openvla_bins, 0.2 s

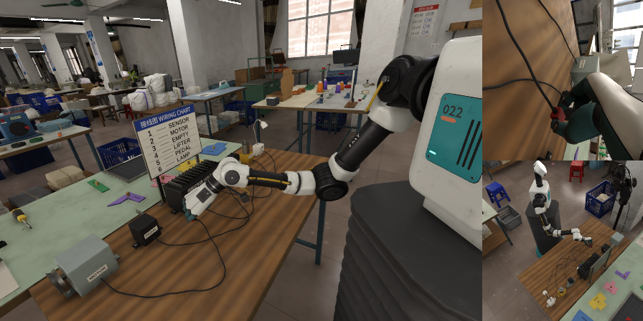R -171 198 765, -46 60 65, -53 40 -74, 7, tips 16 30 124, 16 60 125, 7 45 63, -10 43 56, -22 42 51. Base. Camera 563, -9 -90 -43

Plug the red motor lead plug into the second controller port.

144 112 157 126 129 128 0 128 128 128 128 128 128 128 128 128 128 128 128 128 128 128 128 128 128
